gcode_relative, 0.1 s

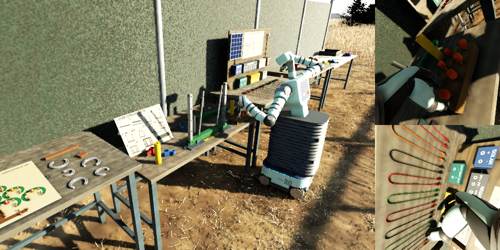R 352 -536 350, -3 -72 -69, 89 30 -35, 15, tips 14 20 90, 14 59 92, 6 36 62. L 422 380 85, 0 0 -100, -83 55 0, 33, tips 12 -16 104, 20 -62 105, 6 -62 105. Base. Camera -501 2184 883, 59 -70 -41, -77 -64 -2

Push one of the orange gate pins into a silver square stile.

T2 G91 G1 X0.8 Y0.0 Z-3.1 A0.0 B0.0 C0.0 S33.3
